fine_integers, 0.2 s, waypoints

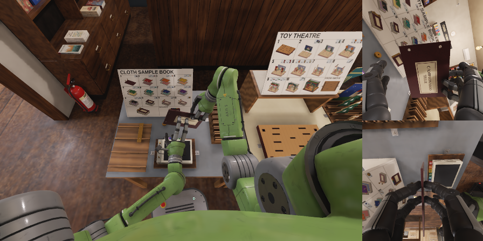R 469 -149 1025, 5 34 -94, -99 17 0, 0, tips 19 -7 145, 18 8 146, -18 8 146, -18 -7 146. L 434 -45 992, 98 -17 -9, 1 -44 90, 126, tips 18 81 142, 18 -81 143, -18 -81 143, -18 81 143. Base. Head -10 60. Camera 98 -12 1649, 49 -9 -87, -17 -98 0
46871,-14885,102501,-18446,21864,3267,0,1870,-678,14517,1842,787,14566,-1842,767,14609,-1842,-672,14600,43424,-4526,99225,16497,8558,13575,12610,1847,8114,14230,1842,-8065,14295,-1842,-8075,14254,-1842,8071,14255,0,0,0,-1753,10460

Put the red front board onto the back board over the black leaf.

46961,-14910,102527,-18439,21850,3289,0,1871,373,14029,1842,-896,13714,-1842,-1218,13522,-1842,1074,13675,43649,-5045,99772,15166,8777,13402,12610,1847,8158,14253,1842,-8132,14259,-1842,-8083,14248,-1842,8138,14224,28,-59,10,-1744,10416
